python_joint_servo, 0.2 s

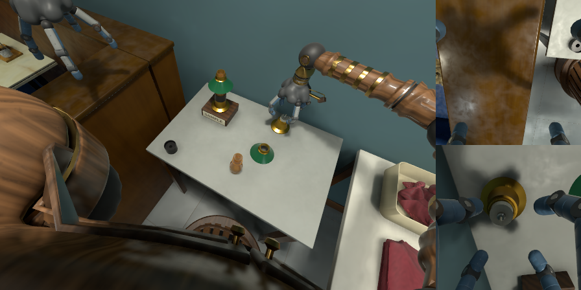R joints 28 82 -94 87 81 -86 -56, 741 -83 951, 1 -1 -100, -43 90 -2, 94, tips 0 -57 179, 57 0 179, 0 57 179, -57 0 179. L joints 103 105 -74 113 -76 94 -40, 458 641 1266, 10 10 -99, 61 -79 -2, 195, tips 0 110 179, 110 0 179, 0 -110 179, -110 0 179. Torso joints 366. Camera 100 26 1594, 47 17 -86, 35 -94 0
right.servo_j([0.493, 1.425, -1.646, 1.517, 1.412, -1.494, -0.980])
right.gripper.move(0.094)
right.move_thumb(0.000, -0.057, 0.179)
right.move_index(0.057, 0.000, 0.179)
right.move_middle(0.000, 0.057, 0.179)
right.move_ring(-0.057, 0.000, 0.179)
left.servo_j([1.800, 1.835, -1.285, 1.968, -1.333, 1.646, -0.691])
left.gripper.move(0.195)
left.move_thumb(0.000, 0.110, 0.179)
left.move_index(0.110, 0.000, 0.179)
left.move_middle(0.000, -0.110, 0.179)
left.move_ring(-0.110, 0.000, 0.179)
torso.move(0.366)

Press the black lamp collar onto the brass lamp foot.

right.servo_j([0.456, 1.449, -1.628, 1.579, 1.437, -1.524, -0.883])
right.gripper.move(0.096)
right.move_thumb(0.000, -0.058, 0.179)
right.move_index(0.058, 0.000, 0.179)
right.move_middle(0.000, 0.058, 0.179)
right.move_ring(-0.058, 0.000, 0.179)
left.servo_j([1.800, 1.836, -1.284, 1.966, -1.332, 1.647, -0.692])
torso.move(0.365)
